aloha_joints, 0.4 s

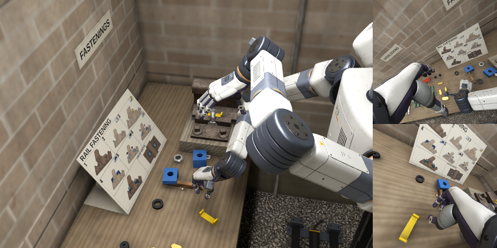R joints 50 29 -84 102 17 -93 112, 518 -103 81, 6 7 -100, 82 -58 0, 13, tips 15 27 124, 15 66 125, 7 44 75, -10 41 66, -22 39 59. L joints 126 10 -91 105 -92 89 -85, 447 -68 503, 0 0 -100, -100 0 0, 96, tips 15 12 123, 21 -106 124, 4 -106 125, -13 -107 122, -28 -104 102. Torso joints 811. Base. Camera 458 796 1223, 8 -74 -66, -100 -6 -6
[2.192, 0.182, -1.588, 1.841, -1.601, 1.557, -1.482, 1.00, 0.015, 0.012, 0.123, 0.021, -0.106, 0.124, 0.004, -0.106, 0.125, -0.013, -0.107, 0.122, -0.028, -0.104, 0.102, 0.877, 0.498, -1.463, 1.787, 0.291, -1.621, 1.949, 0.13, 0.015, 0.027, 0.124, 0.015, 0.066, 0.125, 0.007, 0.044, 0.075, -0.010, 0.041, 0.066, -0.022, 0.039, 0.059, 0.811, 0.000, 0.000, 0.000]

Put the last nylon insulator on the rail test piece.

[2.190, 0.183, -1.589, 1.842, -1.602, 1.556, -1.482, 1.00, 0.015, 0.012, 0.123, 0.021, -0.106, 0.124, 0.004, -0.106, 0.125, -0.013, -0.107, 0.122, -0.028, -0.104, 0.102, 0.849, 0.423, -1.461, 1.730, 0.242, -1.611, 2.012, 0.14, 0.015, 0.027, 0.124, 0.015, 0.066, 0.125, 0.007, 0.043, 0.074, -0.010, 0.041, 0.065, -0.022, 0.039, 0.059, 0.811, 0.000, 0.000, 0.000]
